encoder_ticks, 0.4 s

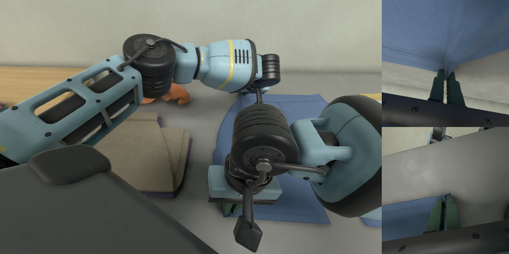R joints 131 9 -92 116 -76 89 -104, 328 10 25, -15 -8 -99, -50 86 1, 6. L joints 130 7 -108 56 64 -71 85, 765 131 21, 56 30 -77, -47 88 0, 7. Torso joints 278. Base. Head 32 48. Camera 219 42 376, 56 35 -75, 53 -85 0
3535,2155,1002,3368,1184,3057,861,6,3532,2133,814,2686,2780,1239,3017,7,278,0,0,2048,2416,2599

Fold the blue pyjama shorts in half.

3592,2174,1066,3332,1294,3124,826,1,3557,2120,812,2666,2811,1230,2994,4,280,0,0,2048,2416,2598
